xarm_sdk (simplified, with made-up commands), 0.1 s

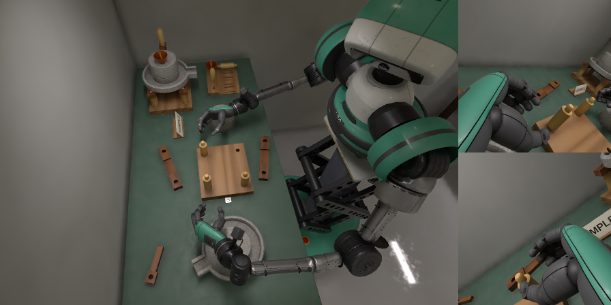R 517 -191 129, 53 81 -24, 84 -54 5, 39, tips 15 20 124, 21 74 126, 4 73 125, -12 74 121, -27 76 109. L 547 147 156, -24 -86 -44, -95 29 -5, 36, tips 15 -21 125, 21 -72 125, 4 -72 125, -12 -73 122, -28 -75 110. Base. Camera 548 490 976, -10 -55 -83, -98 17 0
right.set_servo_cartesian([516.8, -191.0, 128.8, 168.0, -75.9, 69.1])
right.set_gripper_position(343)
right.move_thumb(14.8, 20.0, 124.2)
right.move_index(21.4, 74.2, 125.7)
right.move_middle(3.9, 73.5, 125.1)
right.move_ring(-12.3, 74.0, 121.2)
right.move_little(-27.1, 76.1, 109.3)
left.set_servo_cartesian([546.9, 147.4, 155.5, -173.8, -63.7, -112.7])
left.set_gripper_position(318)
left.move_thumb(14.9, -21.2, 124.7)
left.move_index(20.8, -72.4, 125.4)
left.move_middle(3.9, -71.9, 124.8)
left.move_ring(-12.4, -72.6, 121.6)
left.move_little(-27.9, -75.0, 109.5)
base.move(0.0, 0.0, 0.0)

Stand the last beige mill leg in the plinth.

right.set_servo_cartesian([508.0, -222.4, 136.7, 171.0, -70.2, 62.3])
right.set_gripper_position(347)
right.move_thumb(14.9, 20.2, 124.3)
right.move_index(21.3, 74.2, 125.7)
right.move_middle(3.9, 73.1, 125.0)
right.move_ring(-12.3, 74.1, 121.2)
right.move_little(-27.2, 76.3, 109.3)
left.set_servo_cartesian([546.7, 147.5, 155.5, -173.8, -63.6, -112.7])
left.set_gripper_position(317)
left.move_thumb(14.7, -21.3, 124.7)
left.move_index(20.8, -72.3, 125.4)
left.move_middle(3.9, -71.8, 124.8)
left.move_ring(-12.4, -72.7, 121.6)
left.move_little(-27.9, -75.5, 109.5)
base.move(0.0, 0.1, 0.0)
